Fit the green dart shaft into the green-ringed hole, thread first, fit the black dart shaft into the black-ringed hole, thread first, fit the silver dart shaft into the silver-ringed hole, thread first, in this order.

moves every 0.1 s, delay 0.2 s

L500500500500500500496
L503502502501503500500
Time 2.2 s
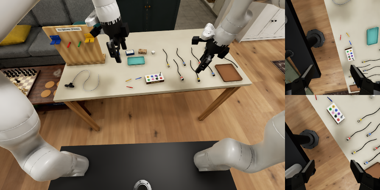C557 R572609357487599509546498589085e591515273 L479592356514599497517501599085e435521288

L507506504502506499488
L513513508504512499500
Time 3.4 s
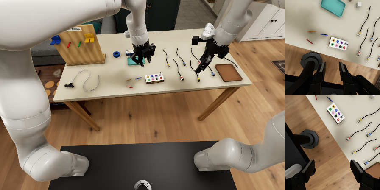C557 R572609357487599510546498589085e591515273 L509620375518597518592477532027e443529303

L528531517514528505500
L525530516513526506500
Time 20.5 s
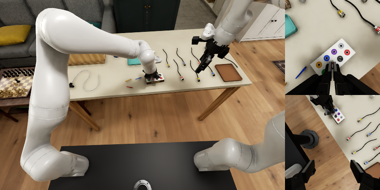C557 R572609357487599509546498589085e591515273 L520660386521590537587500451004e453542317

L502475502
L509479507
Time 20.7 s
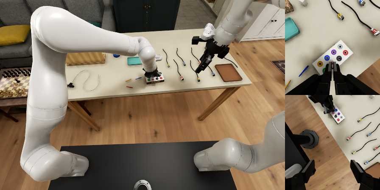C557 R572609357487599509546498589085e591515273 L520655386521590537587500452004e451541316

L518487513
L526495518
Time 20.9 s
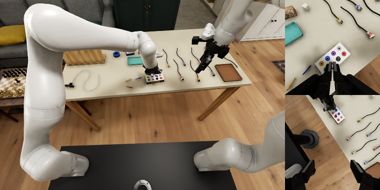C557 R572609357487599510546498589085e591515273 L522650388521590538587500452004e450540315

L529501520e524521512
L521511516
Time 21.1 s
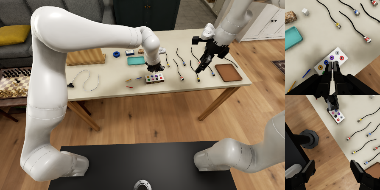C557 R572609357487599510546498589085e591515273 L527648391521591537587500451004e454544318

L511519508
L504521504
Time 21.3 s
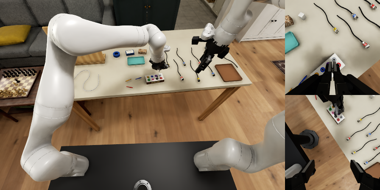C557 R572609357487599510546498589085e591515273 L532650395520591536587500452004e459549321

L502515501
L500508500
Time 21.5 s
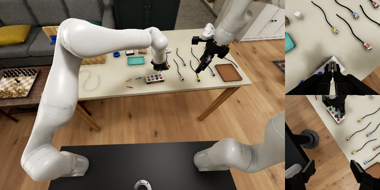C557 R572609357487599510546498589085e591515273 L533655396520591537587500452004e460551322

hold
hold
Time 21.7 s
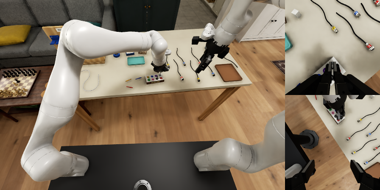C557 R572609357487599510546498589085e591515273 L534657396521591537587500451004e461552322

hold
L500500500
hold
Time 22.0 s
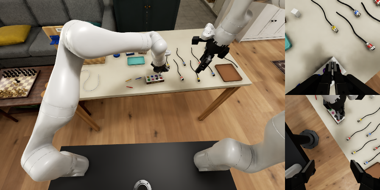C557 R572609357487599509546498589085e591515273 L533657396521590537587500452004e461552322

L500502500
L500505499
L500506499
L500506500
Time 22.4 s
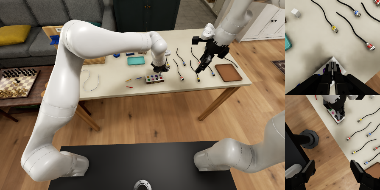C557 R572609357487599509546498589085e591515273 L534657396521590537587500452004e461552323

L500505500
L500507500
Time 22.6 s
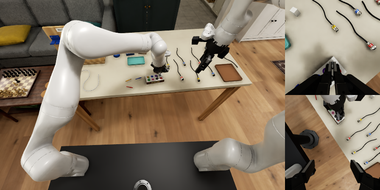C557 R572609357487599509546498589085e591515273 L534659396521590537587500451004e461552323

L500506500
L500506500
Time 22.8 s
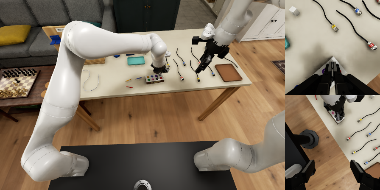C557 R572609357487599509546498589085e591515273 L534660396521591537587500452004e461553323

L500506500
L500506500
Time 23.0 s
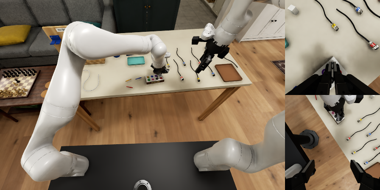C557 R572609357487599509546498589085e591515273 L534661396521591537587500452004e462554323

L500506500
L500505500
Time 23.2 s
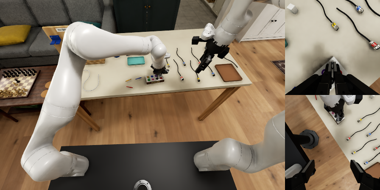C557 R572609357487599509546498589085e591515273 L534663396521591537587500452004e462554324

hold
hold
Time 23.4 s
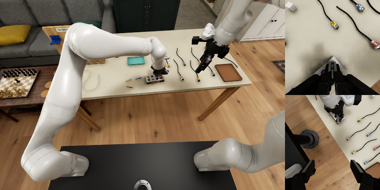C557 R572609357487599509546498589085e591515273 L534664396521590537587500451004e462554324

L500500500
hold
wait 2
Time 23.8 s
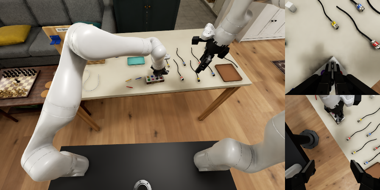C557 R572609357487599509546498589085e591515273 L534664396521591537587500451004e462554324

L500500500500500500510
hold
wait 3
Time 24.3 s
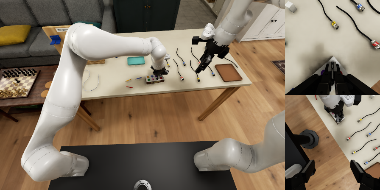C557 R572609357487599509546498589085e591515273 L534664396521591537587500451004e462554324

hold
L500499500
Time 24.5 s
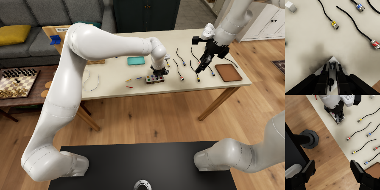C557 R572609357487599509546498589085e591515273 L534664396521591537587500451016e462554324

L500495500
L500489500
L500483501
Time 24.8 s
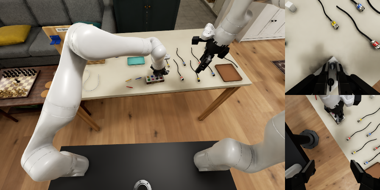C557 R572609357487599509546498589085e591515273 L534664396521591537587500451016e462554324

L499478500500500500527
L499470498
